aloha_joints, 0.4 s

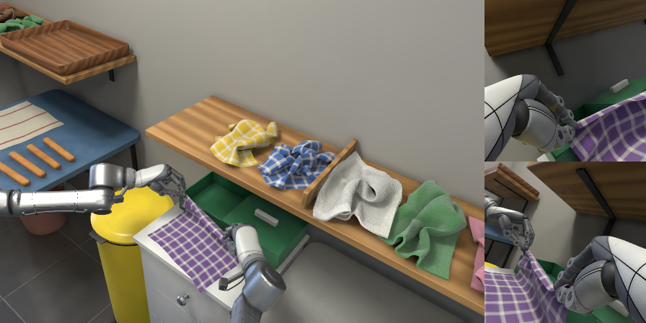R joints 46 41 -71 64 8 28 65, 747 -109 830, 23 63 -74, 54 55 64, 0, tips 18 48 133, 26 59 136, 7 54 134, -11 47 60. L joints 28 29 -39 82 11 -11 43, 769 126 836, 49 -45 -74, -74 24 -63, 0, tips 19 -49 132, 26 -57 135, 5 -55 134, -11 -46 61. Torso joints 725. Base. Camera 211 -571 1637, 62 51 -60, 67 -74 7
[0.491, 0.512, -0.680, 1.434, 0.186, -0.189, 0.747, 0.00, 0.019, -0.049, 0.132, 0.026, -0.057, 0.135, 0.005, -0.055, 0.134, -0.011, -0.046, 0.061, 0.805, 0.707, -1.231, 1.116, 0.132, 0.490, 1.136, 0.00, 0.018, 0.048, 0.133, 0.026, 0.059, 0.136, 0.007, 0.054, 0.134, -0.011, 0.047, 0.060, 0.725, 0.000, 0.000, 0.000]

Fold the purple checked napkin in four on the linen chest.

[0.506, 0.595, -0.797, 1.473, 0.219, -0.196, 0.734, 0.00, 0.019, -0.064, 0.125, 0.023, -0.048, 0.131, 0.006, -0.048, 0.130, -0.011, -0.046, 0.061, 0.835, 0.732, -1.320, 1.120, 0.071, 0.524, 1.132, 0.00, 0.019, 0.064, 0.125, 0.023, 0.047, 0.131, 0.006, 0.047, 0.130, -0.011, 0.046, 0.061, 0.725, 0.000, 0.000, 0.000]
